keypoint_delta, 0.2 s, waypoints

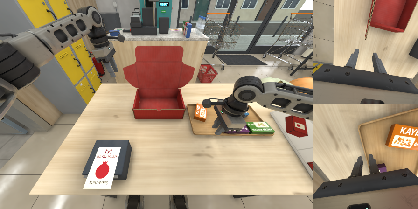R 254 387 238, 0 100 0, 2 0 100, 20. L -211 254 480, 13 99 0, 0 0 -100, 40. Base. Head 0 45. Camera 439, 0 71 71, 100 0 0

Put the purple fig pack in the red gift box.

R542460510500500459498500539 L500500500 B500500500
